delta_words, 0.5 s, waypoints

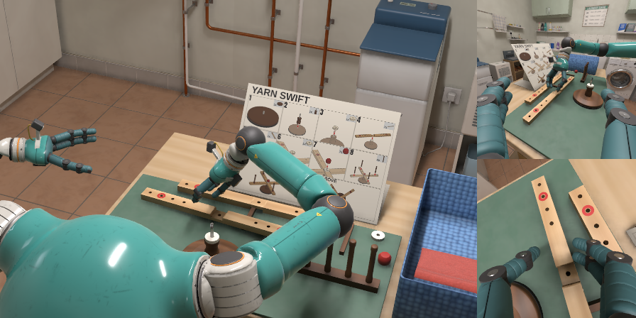R -61 1143 1492, -47 85 22, 65 16 75, 46, tips 0 -33 145, 12 31 146, -12 31 146. L -344 994 1459, 99 7 9, 9 0 -100, 126, tips 0 75 145, 12 -74 147, -12 -74 147. Base. Camera 1225, 1 57 82, 100 -2 0

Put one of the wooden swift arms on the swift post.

R right 4 down 7 away 1 tipaway 10 ccw 15 tipright 1t500500500i500501500m500500500 L right 0
